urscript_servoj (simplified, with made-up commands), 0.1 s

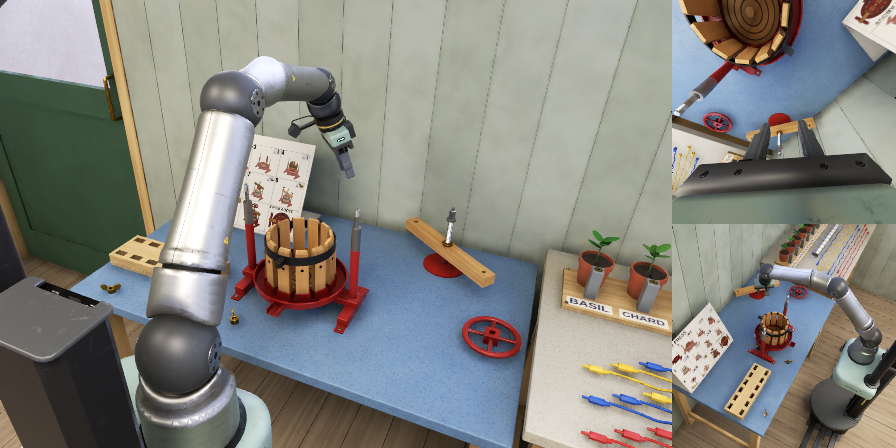R joints -14 38 -12 68 -9 64 -122, 702 20 321, 22 -25 -94, 76 65 0, 39. Torso joints 505. Base. Camera -347 -399 832, 79 34 -51, 40 -92 2
servoj([-0.2424, 0.6657, -0.2067, 1.1858, -0.1654, 1.1083, -2.1294])
rq_move(164)
set_torso([0.505])
set_base([0.000, 0.000, 0.0000])

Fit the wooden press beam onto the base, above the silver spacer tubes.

servoj([-0.1731, 0.7162, -0.2173, 1.1278, -0.2115, 1.0268, -2.2113])
set_base([0.000, 0.000, -0.0001])
